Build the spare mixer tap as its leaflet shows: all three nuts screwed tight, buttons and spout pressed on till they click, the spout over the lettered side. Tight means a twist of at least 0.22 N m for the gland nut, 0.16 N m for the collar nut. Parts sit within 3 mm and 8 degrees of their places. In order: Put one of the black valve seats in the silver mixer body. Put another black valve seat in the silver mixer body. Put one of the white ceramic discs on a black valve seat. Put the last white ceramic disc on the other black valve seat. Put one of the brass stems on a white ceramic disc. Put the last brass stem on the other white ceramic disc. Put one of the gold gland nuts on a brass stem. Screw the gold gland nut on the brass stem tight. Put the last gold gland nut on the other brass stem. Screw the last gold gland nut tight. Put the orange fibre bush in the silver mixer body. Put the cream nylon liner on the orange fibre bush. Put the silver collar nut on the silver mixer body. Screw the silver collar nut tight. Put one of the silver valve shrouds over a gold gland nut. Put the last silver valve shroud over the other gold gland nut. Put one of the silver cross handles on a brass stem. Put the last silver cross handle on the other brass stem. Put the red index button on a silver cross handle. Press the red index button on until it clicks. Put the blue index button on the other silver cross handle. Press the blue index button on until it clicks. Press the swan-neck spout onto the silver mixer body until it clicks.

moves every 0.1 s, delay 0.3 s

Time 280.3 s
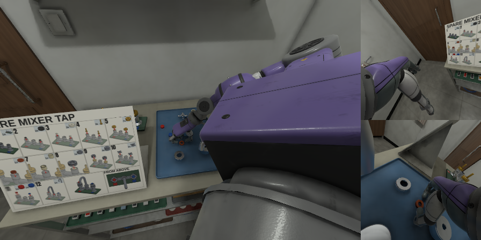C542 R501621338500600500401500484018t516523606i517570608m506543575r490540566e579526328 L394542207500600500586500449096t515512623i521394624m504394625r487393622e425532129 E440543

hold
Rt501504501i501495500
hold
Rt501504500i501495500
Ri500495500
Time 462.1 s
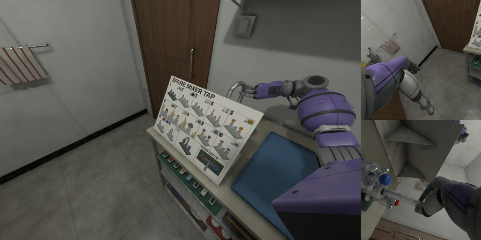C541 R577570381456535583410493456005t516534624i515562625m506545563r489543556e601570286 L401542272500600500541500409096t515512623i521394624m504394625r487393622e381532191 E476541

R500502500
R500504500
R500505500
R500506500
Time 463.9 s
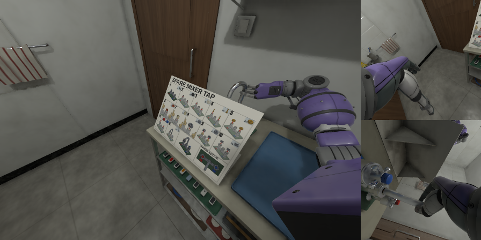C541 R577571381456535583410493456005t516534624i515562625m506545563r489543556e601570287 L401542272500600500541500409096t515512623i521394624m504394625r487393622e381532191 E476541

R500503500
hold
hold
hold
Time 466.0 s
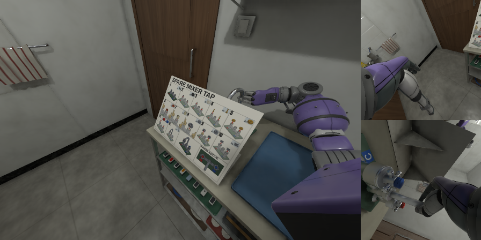C541 R576577380452533581414499450005t516534624i515562625m506545563r489543556e599570288 L401542272500600500541500409096t515512623i521394624m504394625r487393622e381532191 E476541

R501502501500495500500
R500505500
R500507500
R500509500
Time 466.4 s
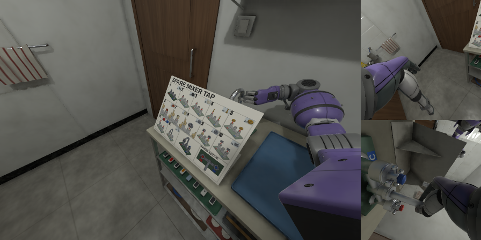C541 R576577380442533575421498439005t516534624i515562625m506545563r489543556e597565294 L401542272500600500541500409096t515512623i521394624m504394625r487393622e381532191 E476541

R500511501
R500513501t508535483i508464481
R500514501
R499515501t506536481i507465482
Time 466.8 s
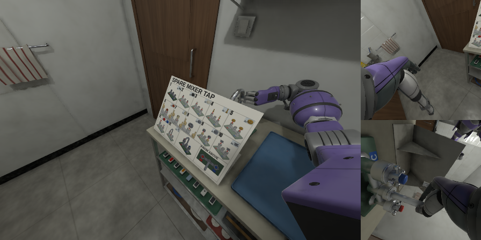C541 R576577380441532574422499438004t514534624i515562625m506545563r489543556e596565295 L401542272500600500541500409096t515512623i521394624m504394625r487393622e381532191 E476541

hold
hold
hold
R498505501
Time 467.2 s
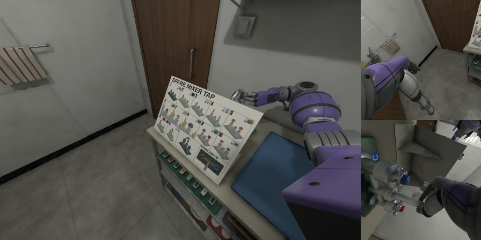C540 R577579380441531575421498438004t510535623i515563625m506545563r489543556e596565295 L401543272500600500541500409096t515512623i521394624m504394625r487393622e381532192 E476541

R499499501
R499496501
R499494501
R499493500
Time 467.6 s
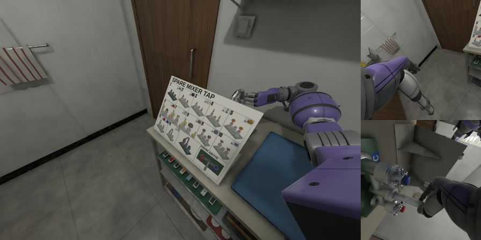C541 R576579380441532574421498438004t510535623i515563625m506545563r489543556e596565295 L401543272500600500541500409096t515512623i521394624m504394625r487393622e381532191 E476541

R499492500
hold
R499493500t505536482
hold
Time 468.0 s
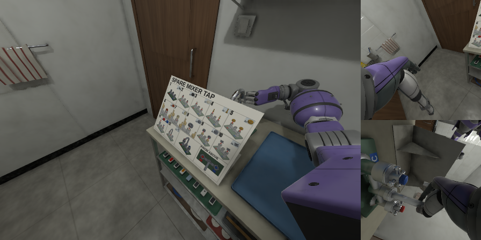C541 R576578380441534574421498438004t513535624i517563625m506545563r489543556e596565295 L401542272500600500541500409096t515512623i521394624m504394625r487393622e381532191 E476541

hold
R500498500t502535482
R499500500t501528488i504472488
R499500500t500510497i501490497
Rt501500500i501500500
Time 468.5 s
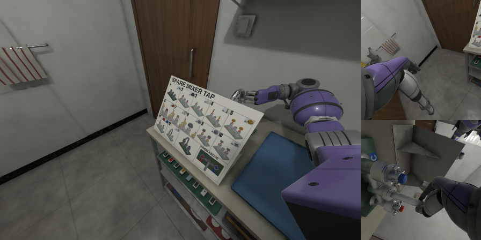C541 R576577380441533574421499438004t515535624i517563625m506545563r489543556e596565294 L401542272500600500541500409096t515512623i521394624m504394625r487393622e381532191 E476541

Rt501499500i501501500
Rt499499500i500502500
Rt499499500i500502500
Rt499494500i500505500m500499502r500499502
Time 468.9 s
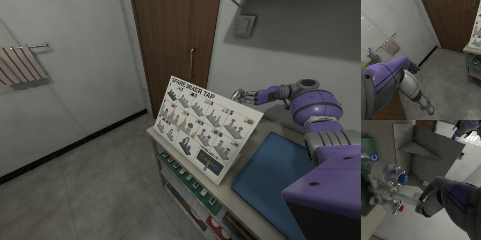C541 R576577380441532574421499438006t516534624i517564625m506545563r489543556e596565295 L401542272500600500541500409096t515512623i521394624m504394625r487393622e381532191 E476541

R500502499t500487500i500508500m500499505r500499505
Rt500490500i499505500m500500506r501497506
Rt500495500m500500506r501498506
R501500499i499500500m500500506r500499505
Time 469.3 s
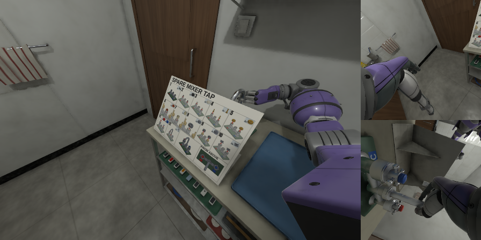C541 R576577380441532574421499438011t515530624i517567625m506545563r489543556e596565295 L401542272500600500541500409096t515512623i521394624m504394625r487393622e381532191 E476541

R506497493m500499505
R512493485r500500502e514500486
R516490479
R517489477t500497500i499503500
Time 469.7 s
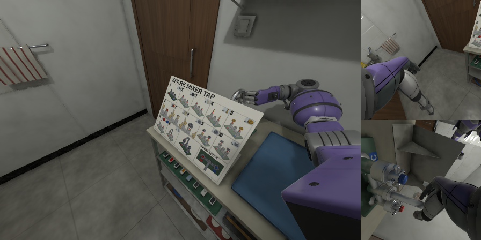C541 R576577380441533574421498438022t515521624i516572625m506544571r490540564e596565295 L401542272500600500541500409096t515512623i521394624m504394625r487393622e381532191 E476541

R517488474500503500500t500493500i499507500
R518484469500507500500t500494500i500506500
R518480463500512500500
R518477461500515500500
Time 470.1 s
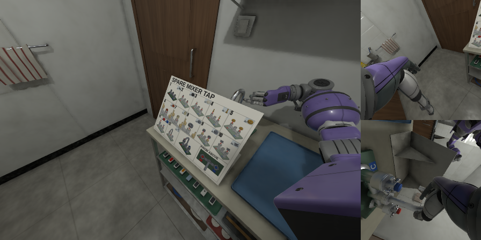C541 R582574372442533574421499438023t515520624i515573626m506543574r490540566e602566288 L401542272500600500541500409096t515512623i521394624m504394625r487393622e381532191 E476541

R516480467500513500500
R511486478500508501500
R505494490500504501500
hold
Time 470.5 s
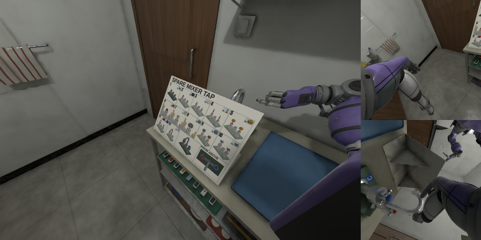C541 R590566358454533582412499452031t515515624i515579626m506543574r490540566e608573270 L401542272500600500541500409096t515512623i521394624m504394625r487393622e381532191 E476541

hold
R500501500
hold
hold
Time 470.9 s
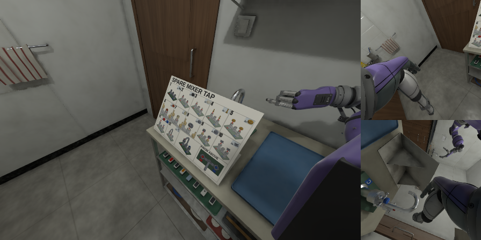C541 R593562352461533586409499459032t515515624i515579626m506543574r490540566e608577264 L401542272500600500541500409096t515512623i521394624m504394625r487393622e381532191 E476541

hold
hold
hold
hold
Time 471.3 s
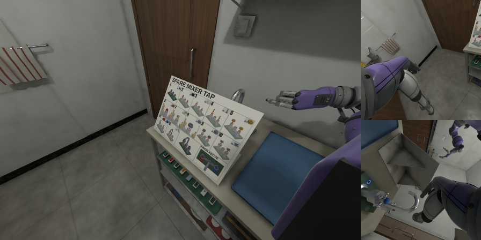C541 R593562352461533586409499459032t515515624i515579626m506543574r490540566e608577265 L401542272500600500541500409096t515512623i521394624m504394625r487393622e381532191 E476541

hold
hold
hold
hold
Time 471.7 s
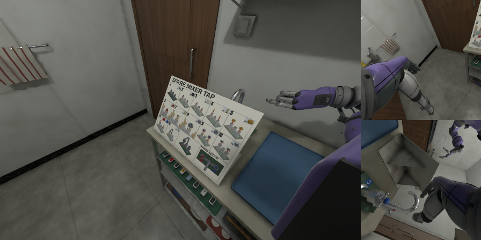C541 R593562352461533586409499459032t515515624i515579626m506543574r490540566e608577265 L401542272500600500541500409096t515512623i521394624m504394625r487393622e381532191 E476541

hold
hold
hold
hold
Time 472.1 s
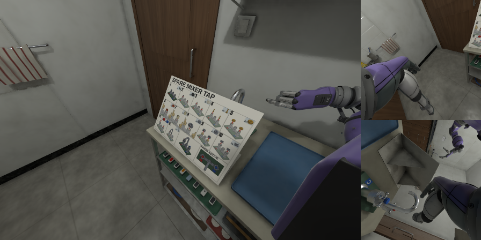C541 R593562352461533586409499459032t515515624i515579626m506543574r490540566e608577265 L401542272500600500541500409096t515512623i521394624m504394625r487393622e381532191 E476541

done
